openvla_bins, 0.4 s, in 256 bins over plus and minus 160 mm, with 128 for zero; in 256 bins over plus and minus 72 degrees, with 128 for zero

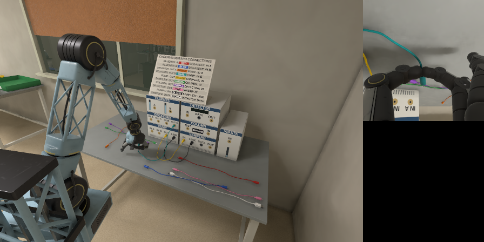R -297 183 1221, -9 66 75, -99 -15 1, 0, tips 0 -14 158, 30 98 175, 0 5 160, -30 99 175. Base. Camera 774, 4 -89 -45

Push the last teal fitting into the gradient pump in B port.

133 112 126 126 129 129 0 128 128 128 128 127 129 128 128 128 128 124 129 128 128 128
